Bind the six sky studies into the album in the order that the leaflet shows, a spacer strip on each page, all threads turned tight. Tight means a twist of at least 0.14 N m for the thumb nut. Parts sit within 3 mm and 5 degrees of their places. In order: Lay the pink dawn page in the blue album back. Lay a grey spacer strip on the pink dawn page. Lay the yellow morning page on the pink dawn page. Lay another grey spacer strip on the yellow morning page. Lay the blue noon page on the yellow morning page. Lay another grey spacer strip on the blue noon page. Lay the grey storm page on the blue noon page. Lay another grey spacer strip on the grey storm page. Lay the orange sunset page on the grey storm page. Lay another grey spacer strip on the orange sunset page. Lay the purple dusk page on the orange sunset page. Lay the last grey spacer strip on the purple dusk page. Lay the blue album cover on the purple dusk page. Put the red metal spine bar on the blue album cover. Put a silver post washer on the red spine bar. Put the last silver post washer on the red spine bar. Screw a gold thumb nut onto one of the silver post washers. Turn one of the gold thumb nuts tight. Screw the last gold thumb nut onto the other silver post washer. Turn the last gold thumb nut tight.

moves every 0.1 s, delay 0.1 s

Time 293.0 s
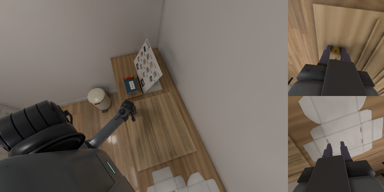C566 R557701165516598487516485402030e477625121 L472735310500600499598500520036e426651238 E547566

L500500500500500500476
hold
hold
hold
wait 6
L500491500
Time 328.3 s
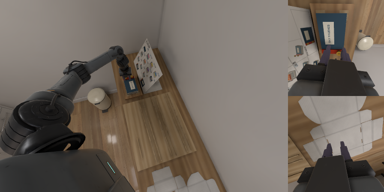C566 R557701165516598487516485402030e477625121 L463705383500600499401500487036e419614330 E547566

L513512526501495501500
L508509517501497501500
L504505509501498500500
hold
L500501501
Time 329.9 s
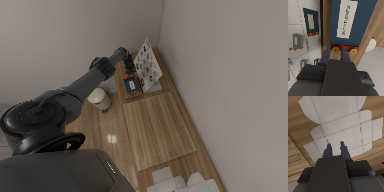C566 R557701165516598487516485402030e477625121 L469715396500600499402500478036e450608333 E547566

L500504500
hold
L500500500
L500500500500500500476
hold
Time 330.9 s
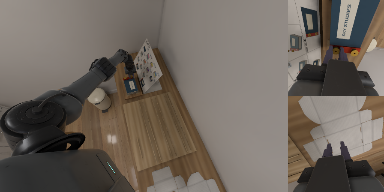C566 R557701165516598487516485402030e477625121 L469717396500600500402500478023e450609333 E547566

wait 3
L499500500500504500500e495504499
L500500500500508500500e491508497
L500500500500510500500
L499500500500510500500e492507497
L499500500500510500500
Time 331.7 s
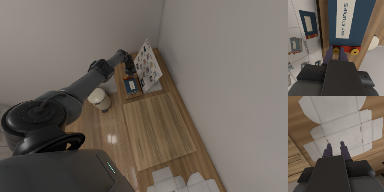C566 R557701165516598487516485402030e477625121 L469717396500600500401500487022e448611332 E547566

L499500500500510500500
hold
hold
hold
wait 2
L499500499500502500510
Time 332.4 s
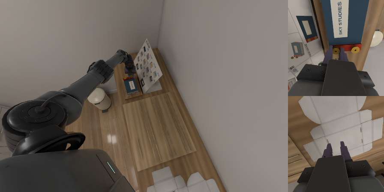C566 R557701165516598487516485402030e477625121 L469717396500600500400500498023e446612332 E547566

L499500499500502500508
L499500499500501501500
hold
hold
hold
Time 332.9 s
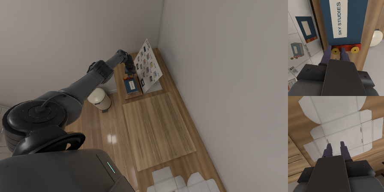C566 R557701165516598487516485402030e477625121 L469717395500600500400500499031e446613331 E547566

hold
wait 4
L501500500
hold
hold
hold
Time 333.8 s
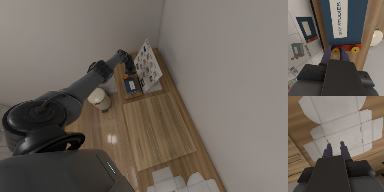C566 R557701165516598487516485402030e477625121 L469717395500600500400500499031e446613331 E547566

L500488500500500500539
L500476498
L497471490
L494473477e456518488
L490478464
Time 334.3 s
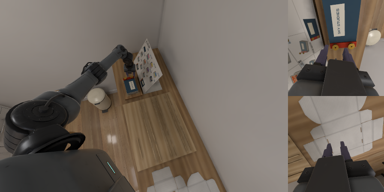C566 R557701166516598488516485402030e477625121 L469709394500600500400500499049e437615331 E547566

L488483458500500499500e451512484
L488485455e448495492
L487487453499500500500e451483498
L489490459e462481500
L493493469e475484500
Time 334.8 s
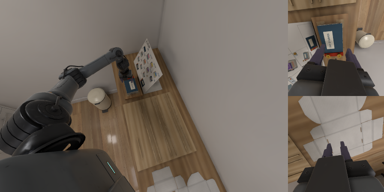C566 R557701166516598488516485402030e477625122 L463698369500600501400500499070e409617324 E547566

L496495480e485488501
L498496488e491491502
L499498494499500500500e496495502
hold
hold
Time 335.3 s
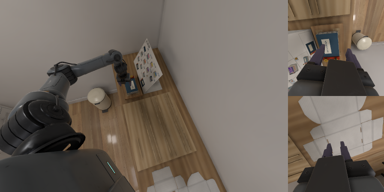C566 R557701165516598487516485402030e477625121 L461696361500600500400500499070e401611325 E547566

hold
hold
hold
hold
hold
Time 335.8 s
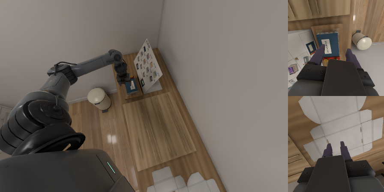C566 R557701165516598487516485402030e477625121 L461696361500600500400500499070e401611325 E547566

hold
hold
hold
hold
hold
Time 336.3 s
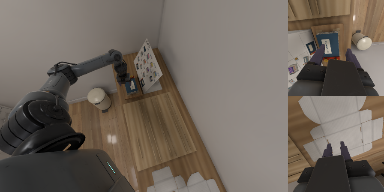C566 R557701165516598487516485402030e477625121 L461696361500600500400500499070e401611325 E547566

done
